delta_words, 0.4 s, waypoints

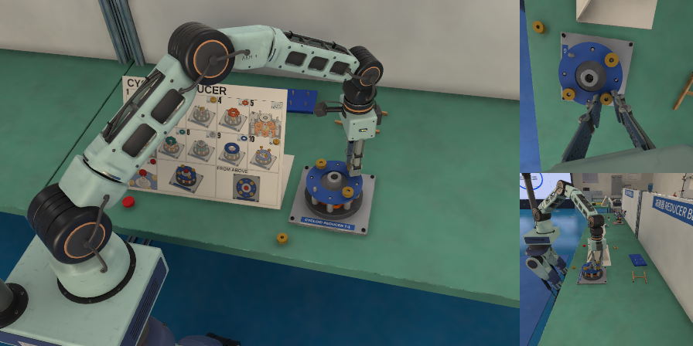R 151 920 859, -1 100 -1, -12 0 99, 24. Base. Camera 1024, -6 74 67, 100 8 0

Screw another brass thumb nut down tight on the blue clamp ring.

R left 1 away 1 cw 33 close 6 B500500500
